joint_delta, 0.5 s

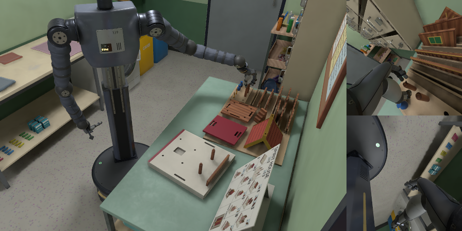R joints -6 13 -98 24 -83 32 -103, -158 -172 558, -63 68 -39, -27 -65 -71, 96, tips 15 -12 123, 21 106 124, 4 106 125, -13 107 122, -28 104 102. L joints -30 43 53 65 15 -60 61, 114 839 905, -2 6 -100, 25 -97 -6, 32, tips 15 -23 125, 24 -70 126, 6 -71 125, -10 -40 66, -21 -39 59. Torso joints 844. Base. Camera 1388 -75 1821, -75 23 -62, 29 96 1

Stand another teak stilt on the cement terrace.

L509499491485494513503490t500494500i500506500m500505500r500500500l500500500 B500500500
